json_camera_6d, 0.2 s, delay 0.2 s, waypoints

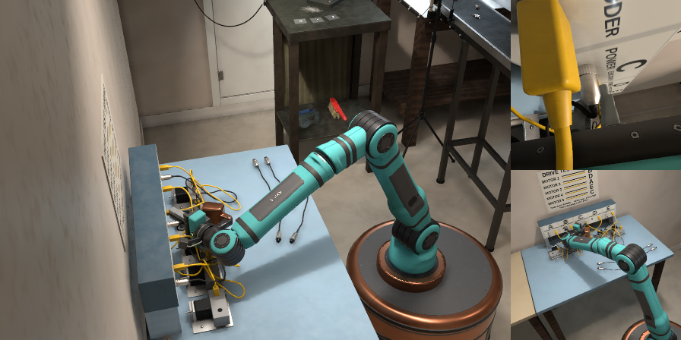R -244 131 1754, -74 -38 55, -3 -80 -60, 12. Base. Camera 1283, -4 -81 -59
{"arm": {"position": [-0.244, 0.131, 1.754], "rotation": [-0.670, 0.458, -0.584, -0.029, -0.802, -0.596], "gripper": 0.012}, "base": [0.000, 0.000, 0.000]}

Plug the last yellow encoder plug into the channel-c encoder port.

{"arm": {"position": [-0.255, 0.133, 1.753], "rotation": [-0.675, 0.459, -0.578, -0.030, -0.800, -0.600], "gripper": 0.001}, "base": [0.000, 0.000, 0.000]}
